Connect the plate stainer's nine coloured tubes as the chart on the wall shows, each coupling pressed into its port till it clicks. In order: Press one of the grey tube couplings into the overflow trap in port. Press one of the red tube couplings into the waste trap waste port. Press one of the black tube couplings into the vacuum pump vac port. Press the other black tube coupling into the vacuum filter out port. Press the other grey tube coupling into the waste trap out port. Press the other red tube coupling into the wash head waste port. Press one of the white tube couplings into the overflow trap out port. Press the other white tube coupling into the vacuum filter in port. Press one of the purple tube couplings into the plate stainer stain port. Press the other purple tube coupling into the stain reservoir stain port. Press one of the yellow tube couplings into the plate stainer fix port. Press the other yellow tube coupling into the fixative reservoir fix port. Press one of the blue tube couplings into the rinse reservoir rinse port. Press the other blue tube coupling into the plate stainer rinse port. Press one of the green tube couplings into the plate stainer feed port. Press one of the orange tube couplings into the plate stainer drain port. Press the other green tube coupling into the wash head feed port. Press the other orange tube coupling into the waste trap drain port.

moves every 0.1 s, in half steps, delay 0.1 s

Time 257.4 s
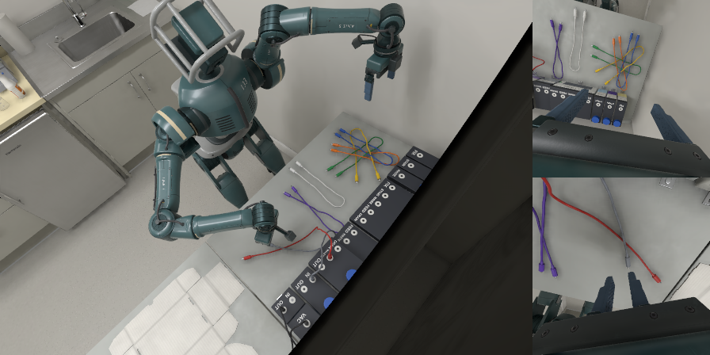C557 R460740341486598511468506405025e393691335 L562675430501600500572499569110e488617445

R493490494493502511500
R497496497497500503500
hold
hold
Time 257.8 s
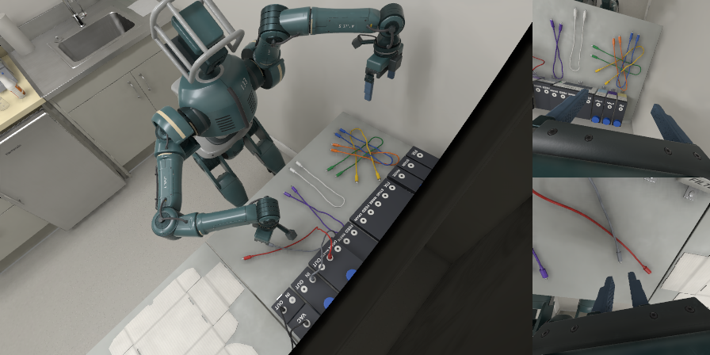C557 R458738340480598507467500406025e395690335 L562675430501600500572499569110e488617445

R500506500
R500530500
R500558502
R500574502
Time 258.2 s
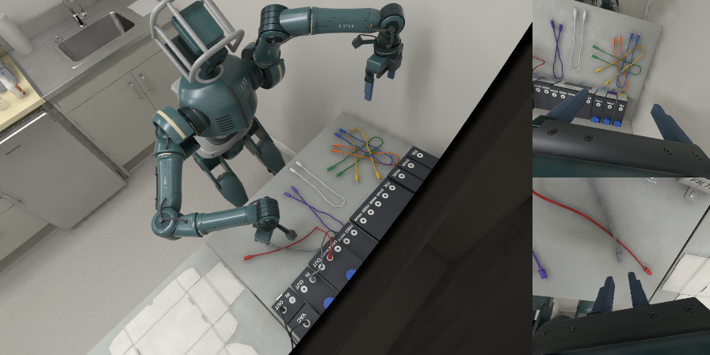C557 R458742340481598507467500406025e395693335 L562675430501600500572500569110e488617445

R500570502
R500544502
hold
hold
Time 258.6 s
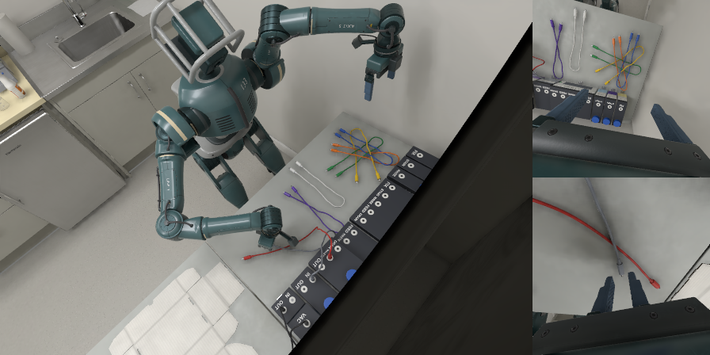C557 R458754340480598507467500406025e395696336 L562675430501600500572499569110e488617445

hold
R495522503502506500500
R491544504501510502500
R491550504501508502500
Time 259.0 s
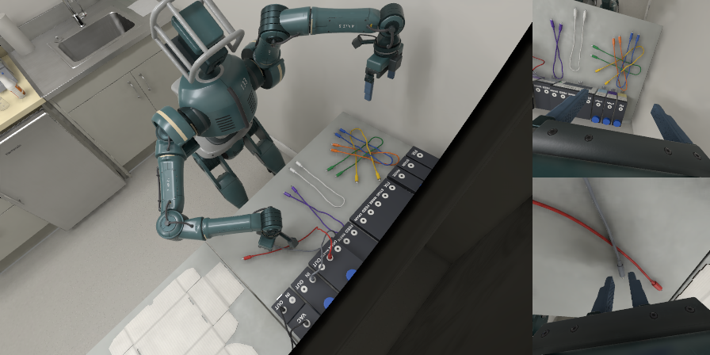C557 R457758341480598508463500407025e394698337 L562675430501600500572500569110e488617445

R498538501
R500524502
R500514500
R500506500
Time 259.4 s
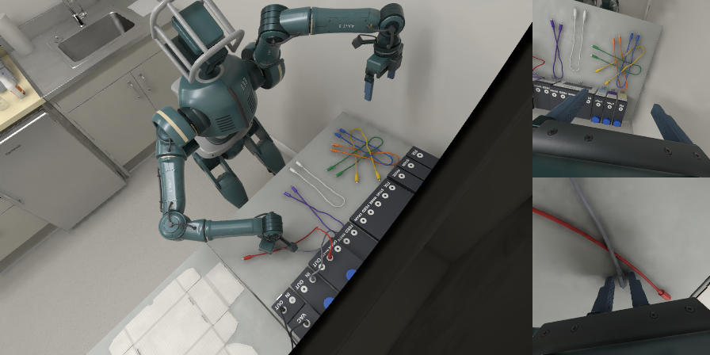C557 R457764341480598509462500408025e394700337 L562675430501600500572500569110e488617445

R500506500500500500475
hold
hold
hold
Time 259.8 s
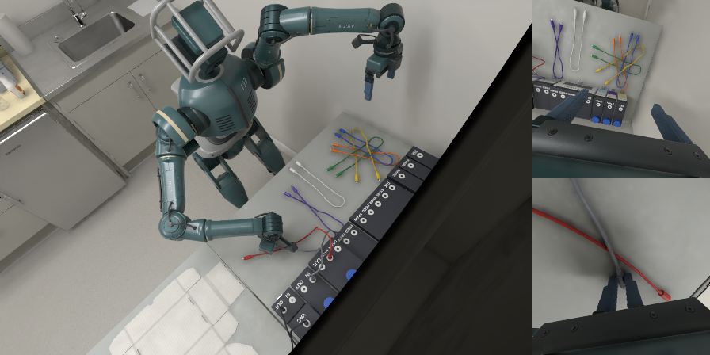C557 R457764341480598509462500408012e394701337 L562675430501600500572500569110e488617445

hold
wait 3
R497482497
R493454488500500500500
R486424464498500491500
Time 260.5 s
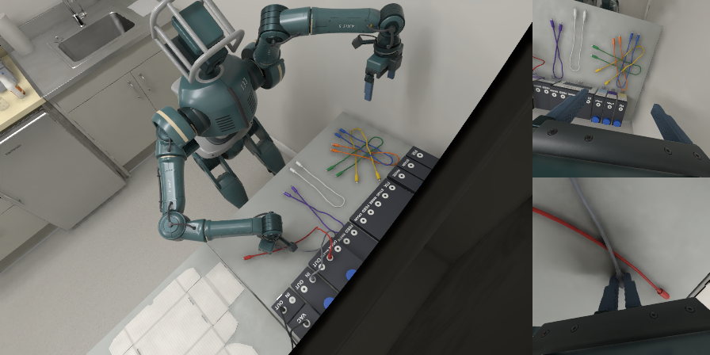C557 R457760340480598509462500408011e393699337 L562675430501600500572499569110e488617445

R477410443498498483500
R471410425496498474500
R470420414495496470500
R470428406494496467500
